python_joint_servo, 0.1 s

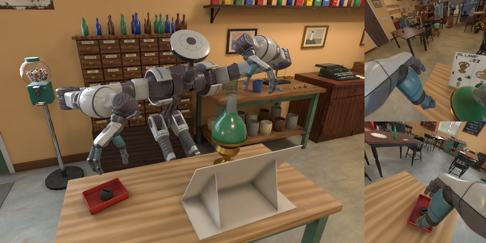R joints 125 99 -81 127 55 -96 111, 552 -624 163, 25 2 -97, 12 -99 1, 85, tips 21 5 154, 30 110 155, 5 110 154. L joints 149 51 -76 131 79 -100 115, 613 110 375, 20 -32 -93, -86 -51 -1, 97, tips 21 1 153, 30 -116 155, 6 -117 154. Torso joints 287. Camera 1325 -767 676, -78 48 -41, 52 85 -1
right.servo_j([2.184, 1.727, -1.421, 2.209, 0.955, -1.684, 1.939])
right.gripper.move(0.085)
right.move_thumb(0.021, 0.005, 0.154)
right.move_index(0.030, 0.110, 0.155)
right.move_middle(0.005, 0.110, 0.154)
left.servo_j([2.602, 0.886, -1.329, 2.280, 1.384, -1.741, 2.000])
left.gripper.move(0.097)
left.move_thumb(0.021, 0.001, 0.153)
left.move_index(0.030, -0.116, 0.155)
left.move_middle(0.006, -0.117, 0.154)
torso.move(0.287)

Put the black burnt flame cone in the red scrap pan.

right.servo_j([2.198, 1.740, -1.394, 2.243, 0.961, -1.663, 1.986])
right.gripper.move(0.084)
right.move_thumb(0.021, 0.006, 0.154)
right.move_middle(0.006, 0.110, 0.154)
left.move_thumb(0.022, 0.001, 0.153)
left.move_index(0.030, -0.117, 0.155)
left.move_middle(0.005, -0.117, 0.154)
